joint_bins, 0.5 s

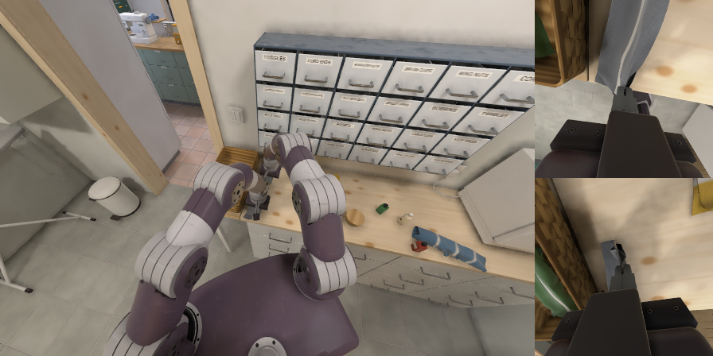R joints 6 43 36 62 2 32 27, 551 -235 79, 11 1 -99, -56 -83 -7, 3. L joints -44 51 15 82 -9 30 18, 405 -124 78, 8 3 -100, -55 -83 -7, 3. Torso joints 808. Base. Head -20 52. Camera 13 -28 828, 58 -21 -78, -34 -94 0

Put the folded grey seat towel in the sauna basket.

122 103 119 138 131 149 133 0 133 99 121 142 125 151 123 0 128 128 128 128 128 128
